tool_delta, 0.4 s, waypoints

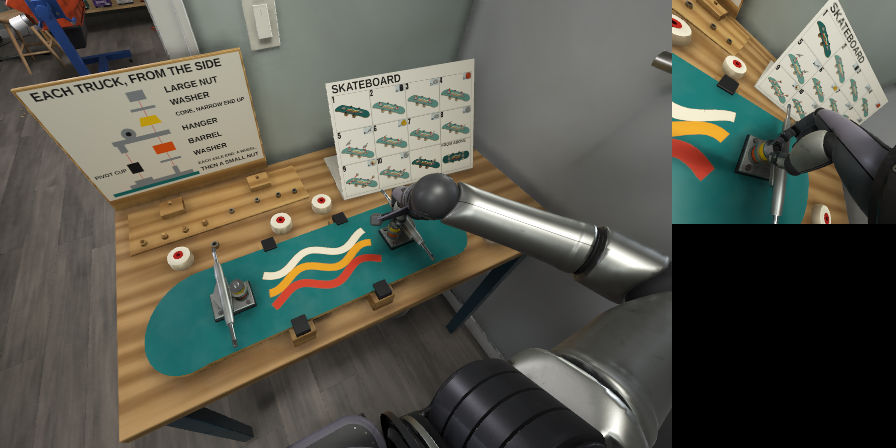R 130 512 411, -1 100 0, -5 0 100, 4, tips 11 27 104, 14 50 106, 6 36 55, -8 34 50. Base. Head -25 52. Camera 635, 0 79 62, 100 0 0

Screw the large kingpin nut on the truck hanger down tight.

R499500501500500523496t508529486i506469483m500501498r500501497 B500500500
